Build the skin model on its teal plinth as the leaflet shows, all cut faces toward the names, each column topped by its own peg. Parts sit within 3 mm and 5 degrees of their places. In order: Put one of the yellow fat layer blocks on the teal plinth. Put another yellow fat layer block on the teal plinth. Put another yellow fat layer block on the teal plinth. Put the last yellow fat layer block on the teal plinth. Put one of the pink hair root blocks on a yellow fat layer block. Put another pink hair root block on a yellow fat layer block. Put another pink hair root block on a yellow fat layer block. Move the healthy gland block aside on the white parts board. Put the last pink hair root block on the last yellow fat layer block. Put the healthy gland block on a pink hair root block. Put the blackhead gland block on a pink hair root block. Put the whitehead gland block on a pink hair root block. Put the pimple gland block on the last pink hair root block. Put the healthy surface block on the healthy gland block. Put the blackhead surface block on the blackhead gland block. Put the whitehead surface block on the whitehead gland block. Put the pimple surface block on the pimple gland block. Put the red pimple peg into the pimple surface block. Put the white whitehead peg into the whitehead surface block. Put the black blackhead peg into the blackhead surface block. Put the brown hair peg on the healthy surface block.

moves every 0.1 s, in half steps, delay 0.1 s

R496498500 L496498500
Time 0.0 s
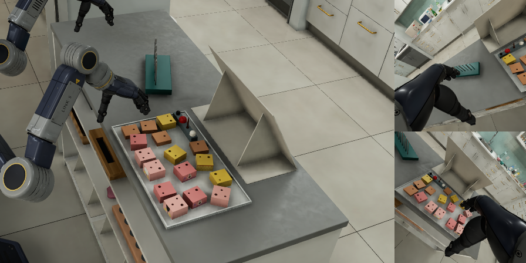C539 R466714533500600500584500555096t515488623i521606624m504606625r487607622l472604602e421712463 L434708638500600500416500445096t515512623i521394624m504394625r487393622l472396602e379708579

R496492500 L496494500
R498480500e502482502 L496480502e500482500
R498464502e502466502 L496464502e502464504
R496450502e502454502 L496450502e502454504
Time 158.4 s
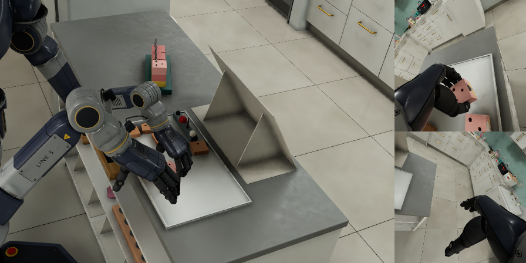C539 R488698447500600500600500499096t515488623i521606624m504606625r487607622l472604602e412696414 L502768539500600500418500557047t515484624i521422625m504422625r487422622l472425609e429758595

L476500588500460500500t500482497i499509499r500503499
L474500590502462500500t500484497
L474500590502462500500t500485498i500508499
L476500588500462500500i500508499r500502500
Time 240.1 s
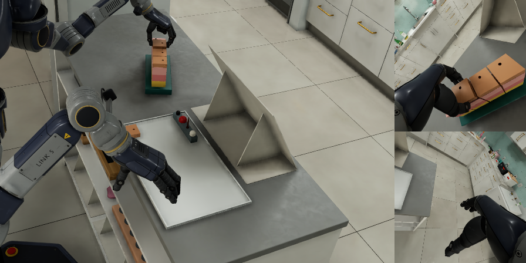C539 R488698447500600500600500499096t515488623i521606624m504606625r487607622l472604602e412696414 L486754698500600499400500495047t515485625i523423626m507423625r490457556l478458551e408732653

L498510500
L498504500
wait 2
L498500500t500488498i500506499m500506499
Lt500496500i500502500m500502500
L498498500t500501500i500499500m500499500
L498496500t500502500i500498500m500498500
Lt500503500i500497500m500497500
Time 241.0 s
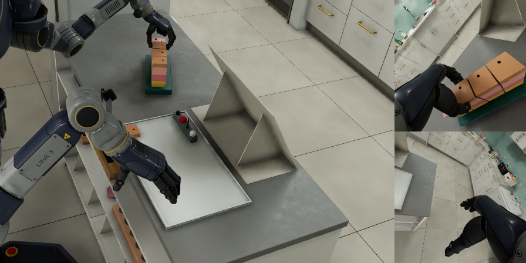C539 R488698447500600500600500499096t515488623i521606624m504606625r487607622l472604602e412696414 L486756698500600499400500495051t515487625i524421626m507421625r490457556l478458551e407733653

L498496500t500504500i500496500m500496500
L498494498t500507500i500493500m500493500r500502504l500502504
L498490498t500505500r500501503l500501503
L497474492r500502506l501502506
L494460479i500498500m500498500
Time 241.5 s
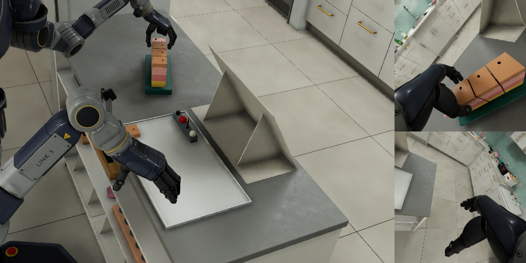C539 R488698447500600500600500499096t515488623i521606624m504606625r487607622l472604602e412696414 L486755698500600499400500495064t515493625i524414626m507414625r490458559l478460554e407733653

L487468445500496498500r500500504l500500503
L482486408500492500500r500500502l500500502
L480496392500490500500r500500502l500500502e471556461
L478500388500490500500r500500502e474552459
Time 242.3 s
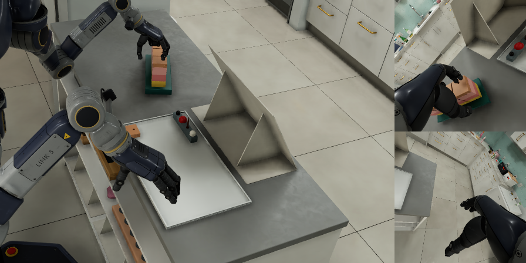C539 R488698447500600500600500499096t515488623i521606624m504606625r487607622l472604602e412696414 L480750663501600500401501484066t515494625i524413626m507413625r490459566l479461559e400749640

L480524392500490500500
L479532396500492500500e482542432
L479540398498492502500e479540426
L479542400498490502500e480538414
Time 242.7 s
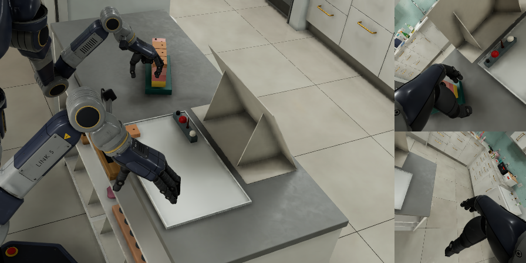C539 R488698447500600500600500499096t515488623i521606624m504606625r487607622l472604602e412696414 L476755640501600500403501476066t515494625i524413626m507413625r490460566l479461559e397759626

L481542398500490500500e477534399
L481540398500490500500
L481540400500490500500
L481538404500492500500
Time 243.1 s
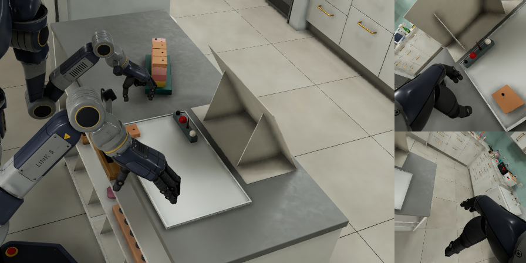C539 R488698447500600500600500499096t515488623i521606624m504606625r487607622l472604602e412696414 L472764617501600500405500469066t515494625i524413626m507413625r490460566l479461559e391766604

L483532420500494500500
L485524442502496500500
L491514471
L497506494500498502500
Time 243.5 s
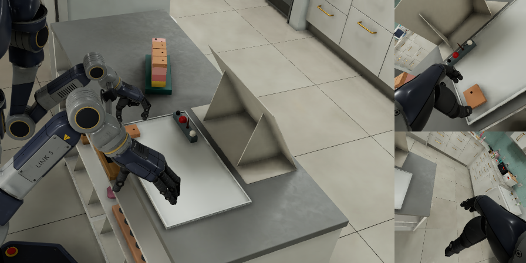C539 R488698447500600500600500499096t515488623i521606624m504606625r487607622l472604602e412696414 L468771600501600500407501464066t515494625i524413626m507413625r490460566l479461559e382765577

hold
L498500504498500500500
hold
hold
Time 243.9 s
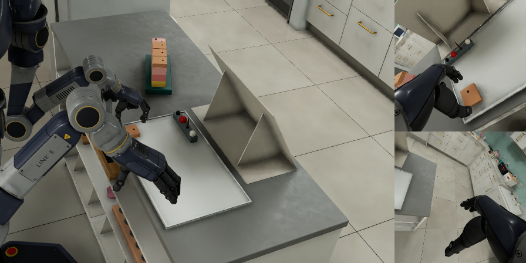C539 R488698447500600500600500499096t515488623i521606624m504606625r487607622l472604602e412696414 L468772599500600500407500463066t515494625i524413626m507413625r490460566l479461559e382765576

L498512502i500499500
L498526502500498500500t500494500i500502500m500503500
L498536502t500498500i500502500m500501500
L498540502500498500500t501493500i500503500m500504500r500500499l500500499
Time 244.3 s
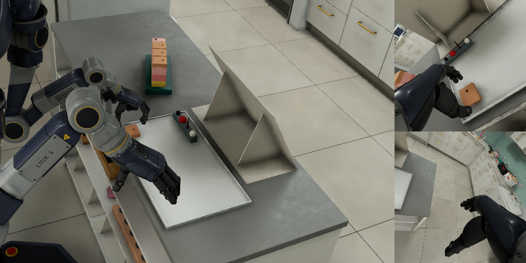C539 R488698447500600500600500499096t515488623i521606624m504606625r487607622l472604602e412696414 L468774599500600500407500463065t515493625i524413626m507413625r490460566l479461559e380764573

L498536504t500498500i500502500r500500501l501500500e485484463
L498528502t500496500i500510500m500505500r500500501
L498516502t500497500i500504500m500505500l500500501
L498506502t500497500i500505500m500505500
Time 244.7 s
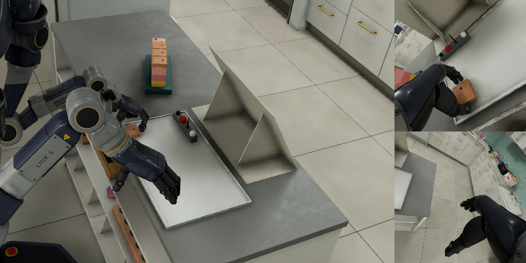C539 R488698447500600500600500499096t515488623i521606624m504606625r487607622l472604602e412696414 L468782599500600500408500462056t515488625i524418626m507417625r490460566l479461559e377761565

Lt500496500i500503500m500505500
Lt500495499m500502499r500500499
Lt501483497i499508499m499507498r500500497l500500498
Lt502471493i499513497m499512496l501500497
L498496502t502470493i499515497m499514496r500500497
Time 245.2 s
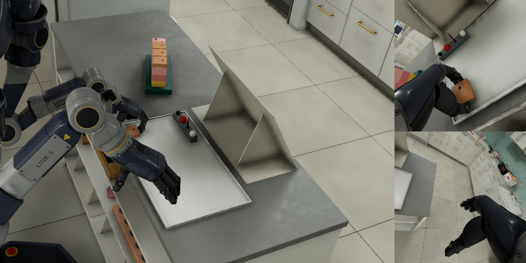C539 R488698447500600500600500499096t515488623i521606624m504606625r487607622l472604602e412696414 L468783599500600500407500462048t515485624i524422626m506422625r490460565l478461559e376761564

L498480504i499516497m500516496r500500497l501499497
L499464510t502473494m500514497r500500497
L505452535500502500500t502476495i499513498m500512498r500500497l500500498
L506448561500506500500t502479496i499511498m499510498r500500497l500500498
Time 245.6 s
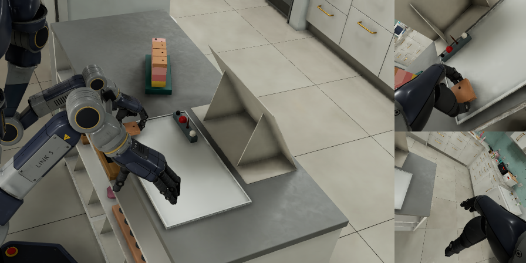C539 R488698447500600500600500499096t515488623i521606624m504606625r487607622l472604602e412696414 L468779599500600500407500462047t515484624i524423625m507423625r490460561l479460555e378762568

L509450575500508500500t501483497i499509499m500508498l500500498
L509454579498508500500t501486498i499508499m500507498r500499497l500499498
L508456583498506500500t501487498i499507499l500499498
L510454585500506500500t501488498m499506499
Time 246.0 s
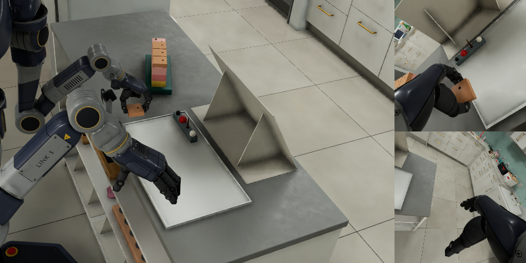C539 R488698447500600500600500499096t515488623i521606624m504606625r487607622l472604602e412696414 L470768614500600500406500467047t515485624i524423625m507422625r490460558l479460553e388767593

L512452587500508500500t501487498r499499499l500499499
L512452589500508500500t501484498i499508499m500507499l500499499e522466610
L510454591500508498500t502481497i499509499m500509498r500498499e519460598
L510454591500508498500t502480497i499510499e516460584
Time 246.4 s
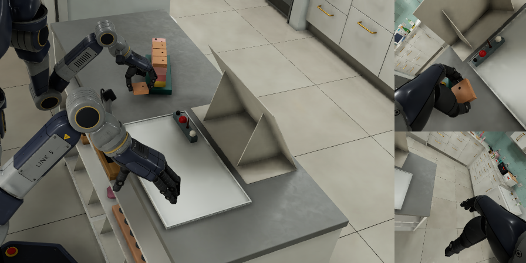C539 R488698447500600500600500499096t515488623i521606624m504606625r487607622l472604602e412696414 L473758632500600500404500472048t515485624i523423625m506423625r490459557l478458551e395762619

L512460591500508500500e516458572
L513468596500506500500t501481497
L513478598500506498500
L513486600500508498500t501483497i499509498m500508498
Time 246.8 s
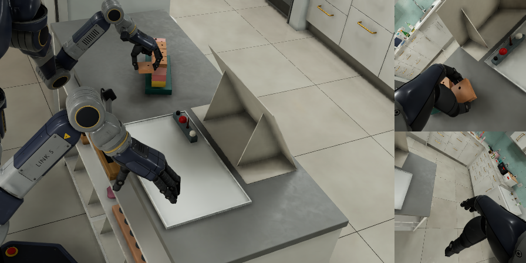C539 R488698447500600500600500499096t515488623i521606624m504606625r487607622l472604602e412696414 L476750653500600500403500478047t515484624i523423626m506423625r490457556l478458551e398753635

L511492601500508500500t501484498
L511496599500508498500i500508499
L513498598502508498500e510456541
L513498598502506500500t501482497i500509499
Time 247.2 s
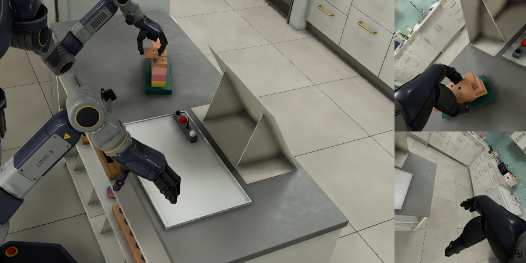C539 R488698447500600500600500499096t515488623i521606624m504606625r487607622l472604602e412696414 L480748675500600499401500484047t515485624i523423625m507423625r490457556l478458551e401744645

L511498595502506500500
L512498589502506498500
L510498583502506498500t501484497
L509500579500506498500
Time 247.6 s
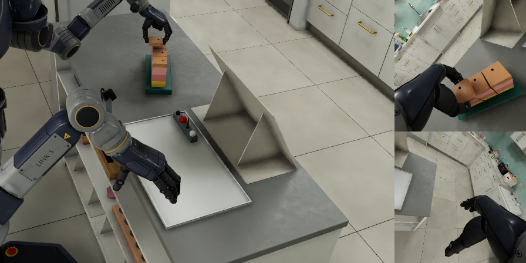C539 R488698447500600500600500499096t515488623i521606624m504606625r487607622l472604602e412696414 L483748695500600500401500489047t515485624i524423625m507423625r490457556l478458551e405733653

L508506569502506500500
L507512555502504500500
L503514530
L499512510t501482497
